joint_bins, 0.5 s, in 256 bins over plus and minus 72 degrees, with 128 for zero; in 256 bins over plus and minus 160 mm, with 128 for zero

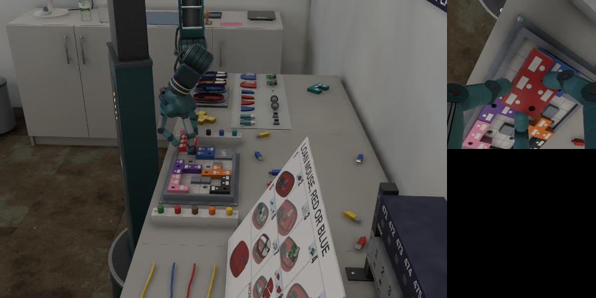R joints 101 6 104 -36 -112 -97, -22 -297 74, 12 0 -99, 94 -32 11, 46, tips 0 -22 150, 32 18 153, -31 18 153. Torso joints 756. Base. Camera -278 -1464 687, 27 84 -47, 95 -30 0

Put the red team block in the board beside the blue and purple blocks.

130 127 123 130 133 131 55 128 128 128 127 128 127 129 129 129 128 128 128 128
